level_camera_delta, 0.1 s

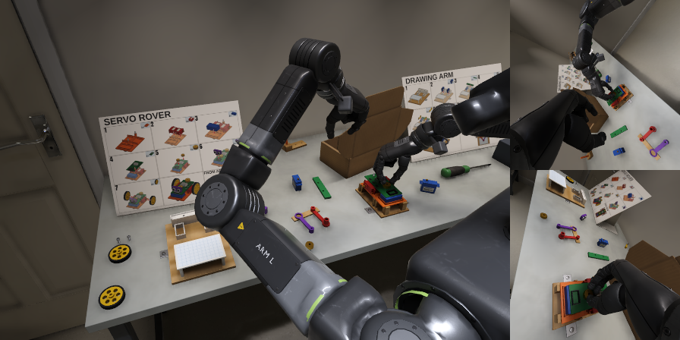R 365 579 758, 1 100 0, -94 1 33, 8, tips 15 35 125, 24 58 125, 7 58 126, -10 40 66, -21 39 59. L 186 366 666, -9 95 29, -95 0 -30, 22, tips 15 -21 124, 16 -72 125, 6 -44 74, -10 -40 66, -22 -39 59. Base. Camera 667, -2 57 82, 100 4 0

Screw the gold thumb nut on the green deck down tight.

R500499501500455500500t501500500i500499500m500500499r500500500l500500500 L500500500500500500501t500500500i500501500m500500500r500500500l500500500 B500500500
